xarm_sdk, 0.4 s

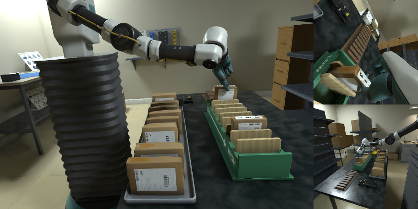R 639 -295 890, 40 -2 -92, 10 100 2, 10, tips 16 29 125, 15 63 126, 7 44 66, -10 42 58, -22 41 53. Base. Camera 365 -1075 1093, -1 95 -31, 100 -1 -9
arm.set_servo_cartesian([639.1, -294.6, 890.5, 179.1, 23.4, 174.0])
arm.set_gripper_position(87)
arm.move_thumb(15.7, 28.8, 124.6)
arm.move_index(15.1, 63.2, 125.6)
arm.move_middle(6.9, 44.2, 66.0)
arm.move_ring(-9.6, 41.8, 58.5)
arm.move_little(-21.6, 40.9, 52.9)
base.move(0.0, 0.0, 0.0)

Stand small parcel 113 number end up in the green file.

arm.set_servo_cartesian([631.0, -294.5, 863.5, 179.0, 26.7, 174.0])
arm.set_gripper_position(0)
arm.move_thumb(15.7, 30.8, 124.6)
arm.move_index(15.1, 61.2, 125.6)
arm.move_middle(6.8, 44.2, 65.9)
arm.move_ring(-9.8, 41.1, 59.3)
arm.move_little(-21.3, 41.0, 52.8)
base.move(0.1, 0.0, 0.0)
